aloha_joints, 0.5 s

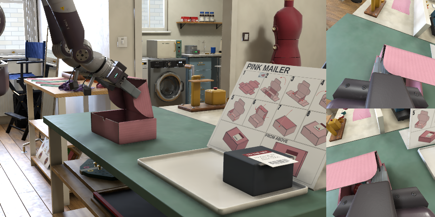R joints -19 3 80 70 41 -29 -21, 543 -101 162, 78 -7 -62, -11 -99 -2, 2. L joints -21 32 31 105 31 -41 -6, 548 83 164, 78 6 -62, 10 -99 2, 2. Torso joints 843. Base. Camera -125 -1273 357, 54 82 -18, 83 -55 0
[-0.369, 0.559, 0.542, 1.828, 0.546, -0.719, -0.108, 0.02, -0.327, 0.055, 1.401, 1.220, 0.717, -0.506, -0.361, 0.02, 0.843, 0.000, 0.000, 0.000]

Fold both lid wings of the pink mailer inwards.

[-0.443, 0.791, 0.673, 1.819, 0.477, -1.384, 0.108, 0.00, -0.385, 0.207, 1.614, 1.140, 0.467, -1.088, -0.047, 0.00, 0.841, 0.000, 0.000, 0.000]
